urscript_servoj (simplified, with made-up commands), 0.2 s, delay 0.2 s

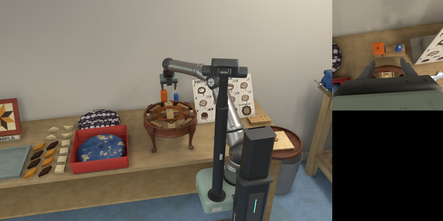R joints -10 36 28 64 -32 66 44, 672 258 270, 39 -3 -92, -7 -100 0, 70. Torso joints 408. Base. Camera -1094 515 1224, 84 -11 -53, -16 -99 -5
servoj([-0.1830, 0.6356, 0.4850, 1.1218, -0.5593, 1.1509, 0.7686])
rq_move(92)
set_torso([0.408])
set_base([0.000, 0.000, 0.0000])

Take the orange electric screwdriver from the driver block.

servoj([-0.2591, 0.7484, 0.4532, 0.9743, -0.6033, 1.1610, 0.7878])
